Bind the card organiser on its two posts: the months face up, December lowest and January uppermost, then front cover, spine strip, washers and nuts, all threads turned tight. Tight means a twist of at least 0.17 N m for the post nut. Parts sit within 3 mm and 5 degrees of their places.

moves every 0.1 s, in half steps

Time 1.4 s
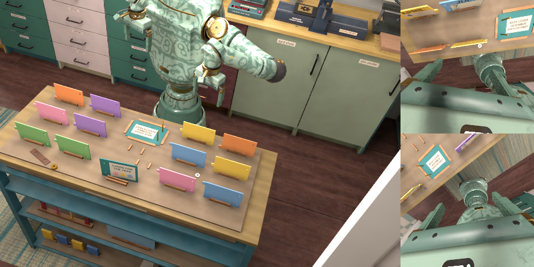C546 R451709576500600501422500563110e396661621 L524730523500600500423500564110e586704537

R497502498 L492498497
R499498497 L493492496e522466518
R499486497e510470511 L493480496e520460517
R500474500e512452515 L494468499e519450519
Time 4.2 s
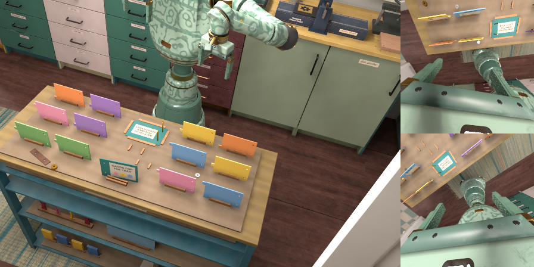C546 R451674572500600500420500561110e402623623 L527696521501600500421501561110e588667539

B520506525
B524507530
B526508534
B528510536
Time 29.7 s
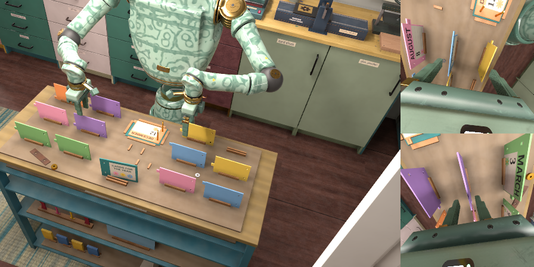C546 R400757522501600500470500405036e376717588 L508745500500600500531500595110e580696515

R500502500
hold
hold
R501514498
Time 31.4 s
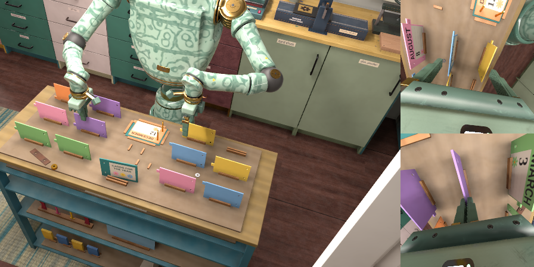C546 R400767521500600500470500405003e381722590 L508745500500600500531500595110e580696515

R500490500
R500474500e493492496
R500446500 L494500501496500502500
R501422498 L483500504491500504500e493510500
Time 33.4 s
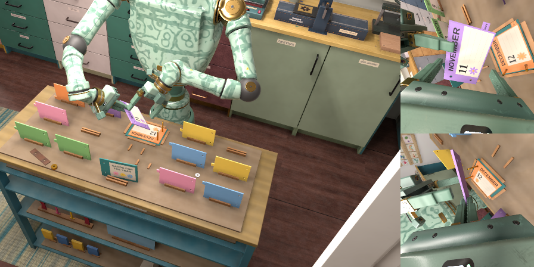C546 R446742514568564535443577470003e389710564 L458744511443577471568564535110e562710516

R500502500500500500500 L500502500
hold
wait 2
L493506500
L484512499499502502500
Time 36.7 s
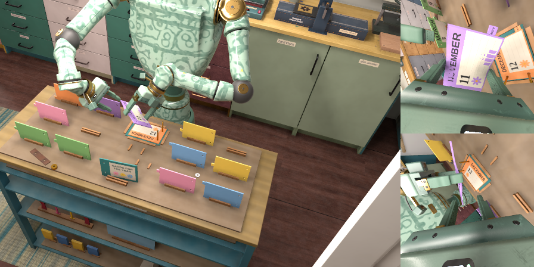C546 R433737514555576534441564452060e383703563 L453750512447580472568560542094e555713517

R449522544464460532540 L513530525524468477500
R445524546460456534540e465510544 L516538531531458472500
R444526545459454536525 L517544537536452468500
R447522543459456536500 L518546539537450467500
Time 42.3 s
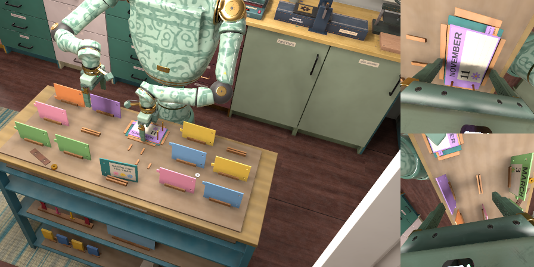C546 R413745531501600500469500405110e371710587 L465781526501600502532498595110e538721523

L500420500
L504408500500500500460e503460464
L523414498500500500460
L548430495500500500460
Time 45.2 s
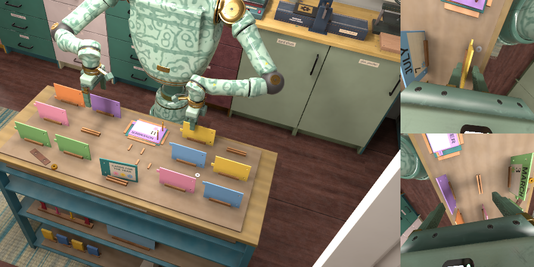C546 R413745531500600500469500405110e371710587 L513767520500600500531500595024e585707526

hold
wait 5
L500500500
R506502499496500502500 L500490500
R515500495491500504500 L500474500
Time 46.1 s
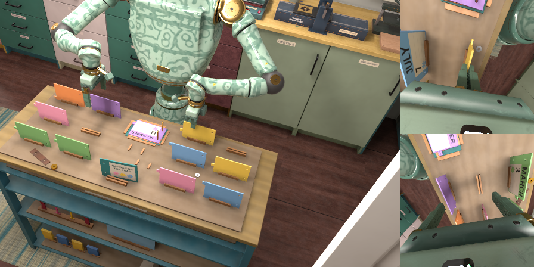C546 R413745531500600499469499405110e371710586 L513766520500600500531500595003e586706526

R533498488480500506500 L502448501
R554496482468498510500 L499426502502498501500
R574492476455498515500e547540482 L491414499506496501500
R592488470450496516500e566550477 L480414495512492500500
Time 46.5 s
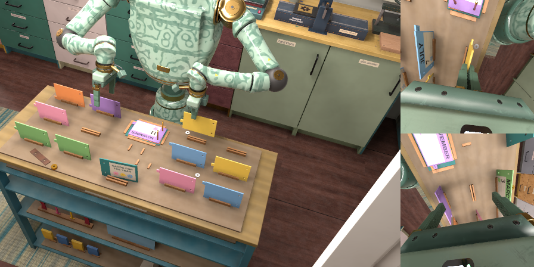C546 R422744527494598480470480407110e378717584 L513753520500600501530500595003e586699521

R604484466448482512500e574550480 L459432486522482502500
R608482466450468511500e561536482 L438456478534474502500
R607486472458454507500 L415480470543466503500
R600488475470442503500 L402500465549458505500e418514470
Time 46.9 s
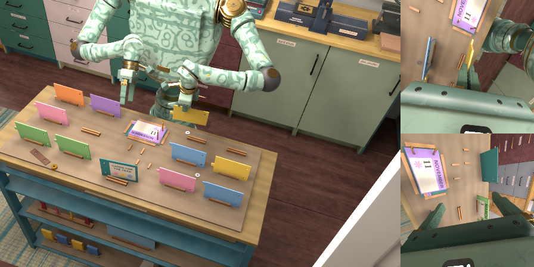C546 R448740520495581442493442419110e390724580 L500740515497597524512476596003e574694511

R582492483484438499500 L392510461552454507500e411526480
R563496490494438499500 L389512459552454507500
R539506491498446499500 L394510462551456506500
R521516489501458498500 L404508466546458505500
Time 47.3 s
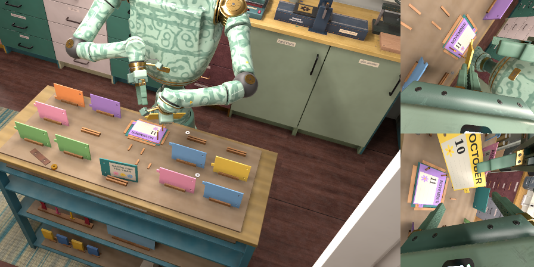C546 R462739517522576439527436428110e386718576 L476741507480579558484439578003e553698507

R511522486501474498500 L422508470537466504500
R511528483500486500500 L442508476527474503500
R507524485 L468506487515484502500
R506518490 L486506496506492501500
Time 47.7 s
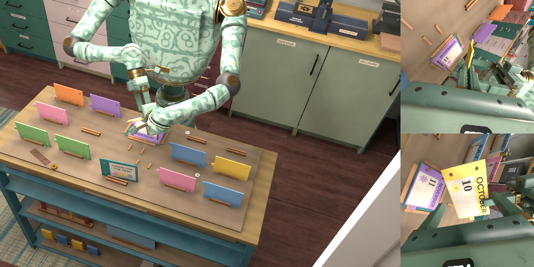C546 R465743514529576443536436432110e385717576 L463742502466565568472424558003e540700508

hold
R500504500 L500504500
hold
hold
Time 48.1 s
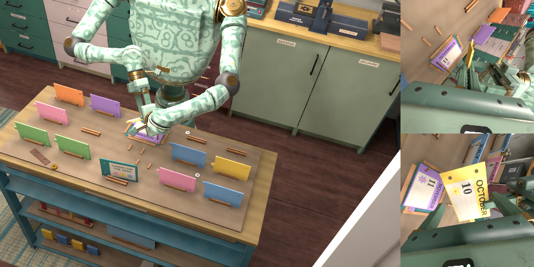C546 R465744513529576443535436432110e386717575 L463742502465564568471423557003e540700508

hold
R505508496
R511512490501498498500
R513516487
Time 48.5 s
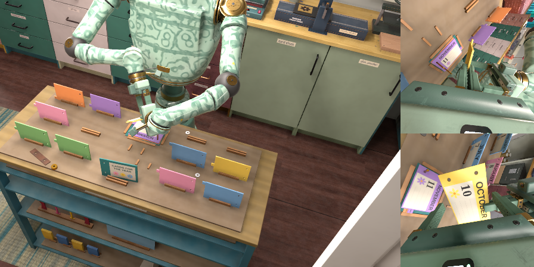C546 R466745512530577443535436432110e386718575 L463742502465564568471423557003e540700508

R511516486
R508514491
R505510496
R501506498
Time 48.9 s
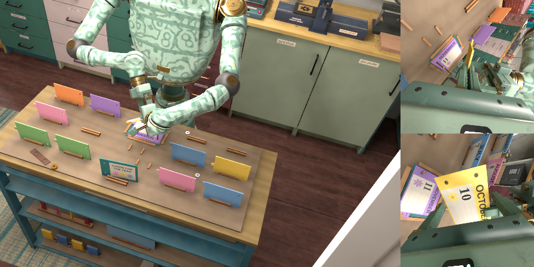C546 R468748509531577443536436432110e389719574 L463742502465564568471423557003e540700508

hold
R500502500
R500502500500498500484
hold
hold
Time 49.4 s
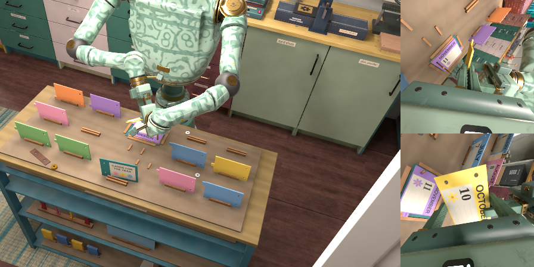C546 R468748509531577444536436432095e388718574 L463742502465564568471423557003e540700508

hold
hold
hold
hold
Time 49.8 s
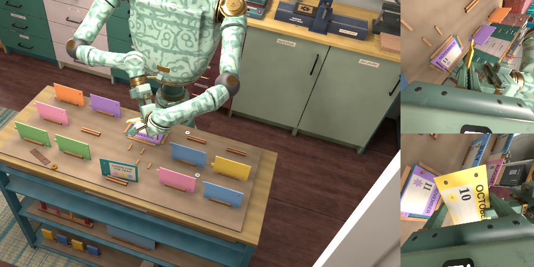C546 R468748509531577444536436433095e388718574 L463742502465564568471423557003e540700508

hold
L500502500500500500521
hold
hold
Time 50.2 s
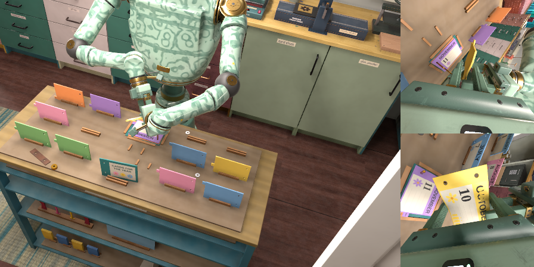C546 R468748509531577444536436432094e388718574 L463742501465564568471423557024e540700508

hold
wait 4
L505492492
L511482479
L516472470
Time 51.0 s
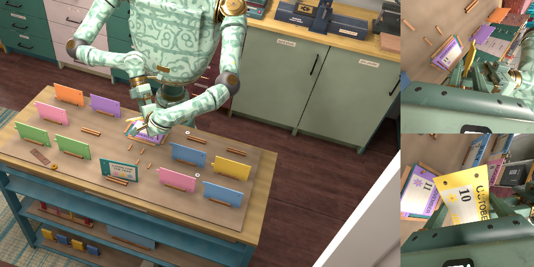C546 R468748509531577444536436432094e388718574 L464740499465564568471423557024e540699507

L518470467
R499508506504506500500 L513478475
R496514510513514501500 L505490489
R492522516522524502500 L501498498
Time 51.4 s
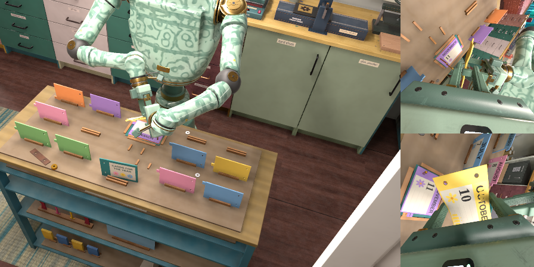C546 R468749510528579446533439428094e390719573 L466735494465564568471423557024e539695505

R490532524531534503500
R487542532540544504500 L505504503499496497500
R487546536546550505500 L509508508497492493500
R487548539548550506500 L517516515496484488500
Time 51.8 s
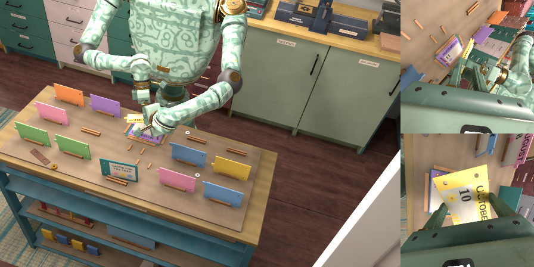C546 R465758517511593465508464407094e397722571 L467736495465566567467425557024e542695505

R489548540546550505500 L525522520497476482500
R491546537540544504500 L531526526495470478500
R493540531533536504500 L535530531493468474500
R493532522524526503500 L538532533494464472500
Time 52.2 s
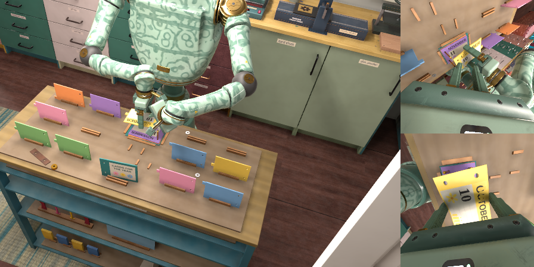C546 R462767524501600493476494403094e403723568 L474741500463575556444435551024e556697507

R497522512515516502500 L539532532494464472500
R499514506 L539532532494466472500
L536528529494468475500
R500504500 L528522522496476481500
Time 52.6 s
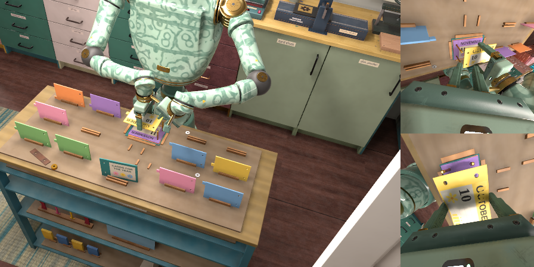C546 R462770526500600500469500405094e404723568 L482748507466584542421451535024e569696510

L521516515498482485500
L513510510499488490500
L504506505
L502504501498500499500
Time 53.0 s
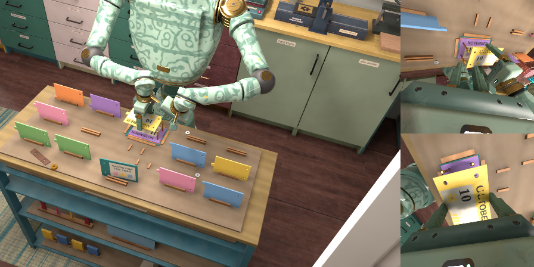C546 R462770526500600500469500405094e404723568 L485750509469587537414457528024e572695511

hold
hold
hold
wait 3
R506502499
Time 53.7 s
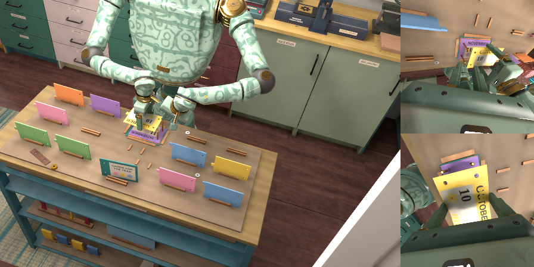C546 R462770526500600500469500405094e404723568 L485750509469588537414458529024e572695511

R513504499
R518504497501500498500
R519504496501498498500
R514506497
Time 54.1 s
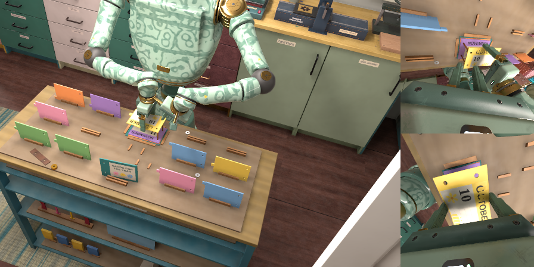C546 R466771525500600501470501405094e407723567 L485750509469588537414458529024e572695511

R508508498
R503510499
R500512500
R499512502
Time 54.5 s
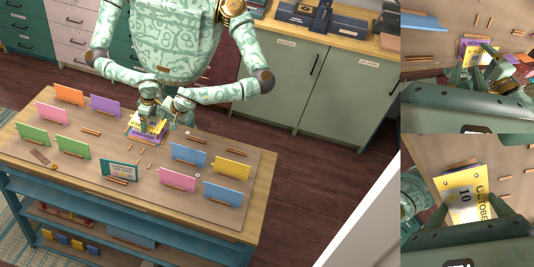C546 R466773525501600501470501405094e408724567 L485750509469588537414458529024e572695511

R502510501
R500508500
hold
hold
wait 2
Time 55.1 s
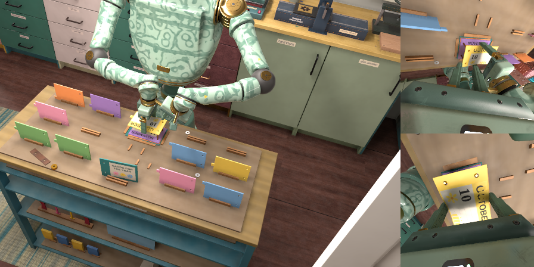C546 R466774525501600500470501405094e409724567 L485750509469588537414458529024e572695511

R500508500 L503502499498506499540
R500516500 L507500500496514500540
R501528503 L514500497490524501540
R501534503 L521498497487534501540
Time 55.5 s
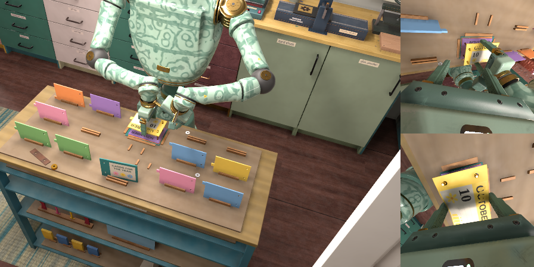C546 R466777525500600501470501405094e409725568 L487749508473589536418459539079e571695511

R500536500 L528496494483546501531
R500534500 L531496491478556501500
R499526502 L535496489476564501500
R499514502500500500516 L539496487474568500500
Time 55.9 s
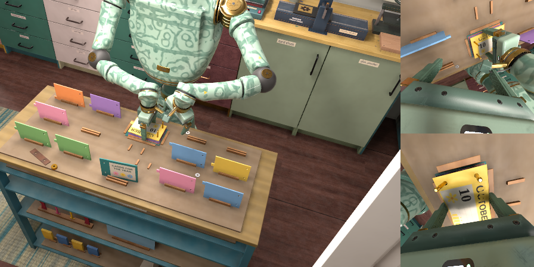C546 R466783525501600501470501405094e410727570 L494748506486594531442467574110e572693510

R502506501 L539494487474570500500
L539494487474570500500
R500502500 L537494486474568500500
L533494485476564501500
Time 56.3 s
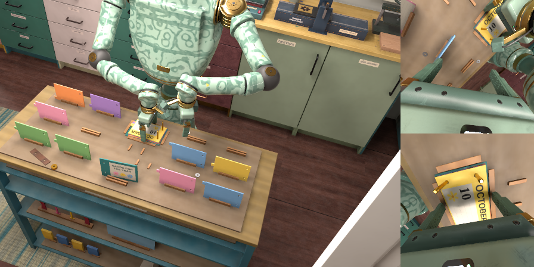C546 R467784525500600501470501405110e411727570 L502747503497599515489485598110e575691511

R500494500 L529496487478556501500
R500482500 L524498491484546499500
R500460500 L516498493488534500500e515504510
R500440500 L510498495491524499500
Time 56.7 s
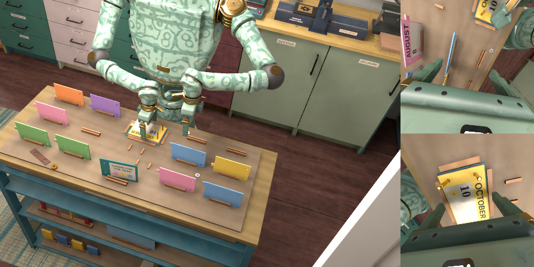C546 R467779525501600500470501405110e410726569 L507745501500600502525498597110e579691513

R498420499 L507500497496512500500
R496408500
R485420498 L500504500500500500500
R468442494
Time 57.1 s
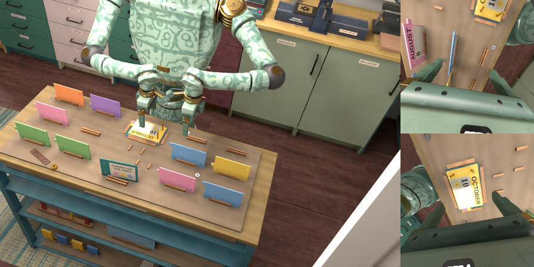C546 R465761524501600500470500405110e405718562 L508745500500600500531500595110e580691514

R444470491
R426492487e451490519
R406502484e443496531
R388504482e436492538
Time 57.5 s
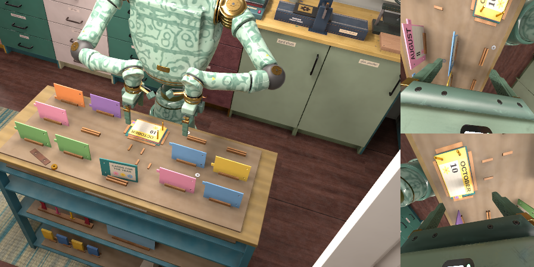C546 R449756522501600501470501405110e394715566 L508745500500600500531500595110e580692514

R374504478e433488543
R364504476e437484544
R351504475e441482546
R346502475e450480539
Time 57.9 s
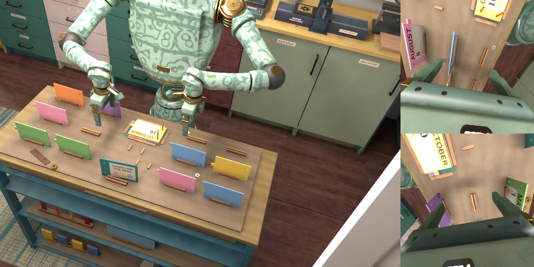C546 R420757516501600501470501405110e380713576 L508745500500600500531500595110e580691514

R342502474e458480533
R344504474499502502460
R351504475499502502460
R358502475499500502460
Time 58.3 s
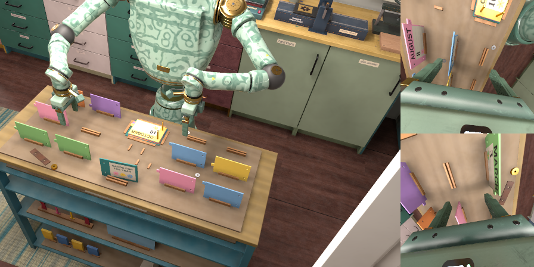C546 R385757510501600500469501405070e373708581 L508745500500600500531500595110e580691514

R368502477499500502466
R381504480
R396504482
R413502484
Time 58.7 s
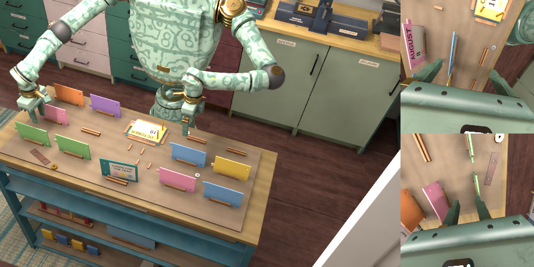C546 R358757506501600500469500405036e372703577 L508745500500600500531500595110e580691514

R437502487501500503500
R457502490
R475502494
R490502496
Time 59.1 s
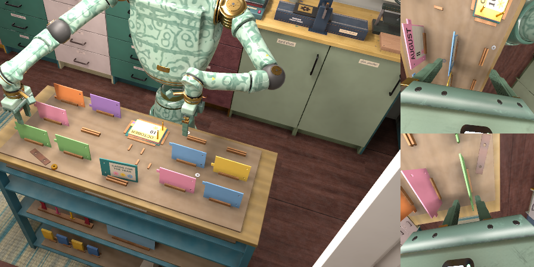C546 R348757504501600500469500405036e373699571 L508745500500600500531500595110e580691514

hold
hold
hold
hold
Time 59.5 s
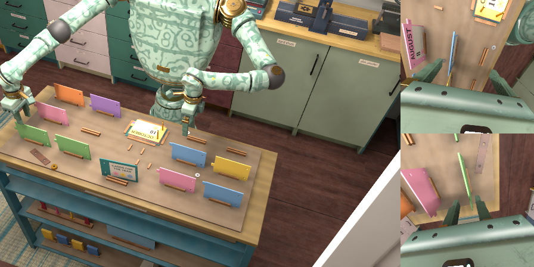C546 R347757503500600500469500405036e373699571 L508745500500600500531500595110e580691514

R499512497
R500522496
R500536493
R500544493
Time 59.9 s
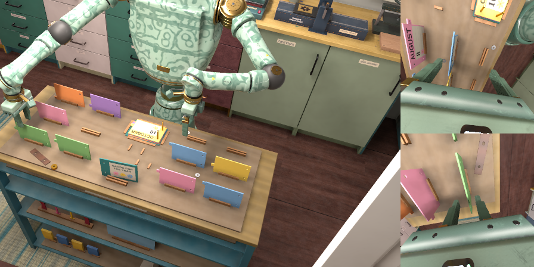C546 R347761502500600500469500405036e376699568 L508745500500600500531500595110e580691514

R499538497
R500526500500500500464
R500516500
hold
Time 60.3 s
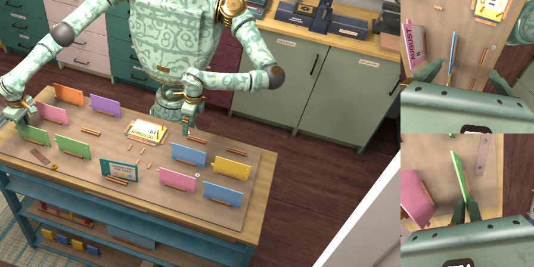C546 R347767502500600500469500405012e378699565 L508745500500600500531500595110e580691514

hold
hold
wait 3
R500502500
R500494500
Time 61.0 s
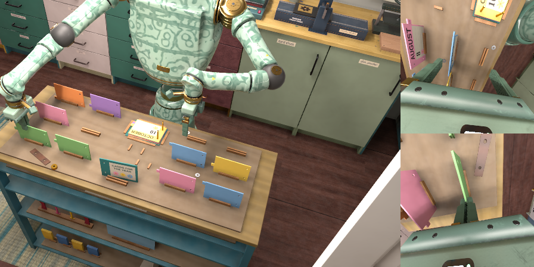C546 R347767502500600500469500405003e378699566 L508745500500600500531500595110e580691514

R500480500
R500454500
R500430500
R506414501501502498500
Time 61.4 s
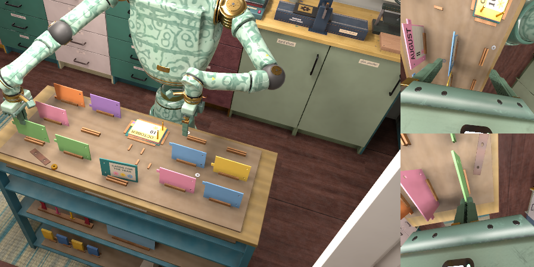C546 R347757502500600500469500405003e375698569 L508745500500600500531500595110e580691514

R517410503503504495500
R539422505507508493500
R563444509514514490500
R590474511519518484500 L496500502497500501500
